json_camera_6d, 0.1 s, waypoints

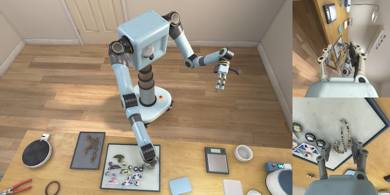R 22 402 1024, 6 57 82, 81 -51 30, 62. L 430 -48 1002, -27 95 -14, -19 -19 -96, 50. Camera 1840, -6 -56 -83
{"right": {"position": [0.022, 0.402, 1.024], "rotation": [-0.590, -0.643, 0.488, 0.805, -0.512, 0.299], "gripper": 0.062}, "left": {"position": [0.430, -0.048, 1.002], "rotation": [0.944, 0.235, -0.231, -0.189, -0.191, -0.963], "gripper": 0.050}}

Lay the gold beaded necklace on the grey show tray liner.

{"right": {"position": [0.022, 0.404, 1.028], "rotation": [-0.587, -0.653, 0.478, 0.808, -0.511, 0.295], "gripper": 0.062}, "left": {"position": [0.429, -0.048, 1.002], "rotation": [0.942, 0.240, -0.235, -0.190, -0.193, -0.962], "gripper": 0.050}}
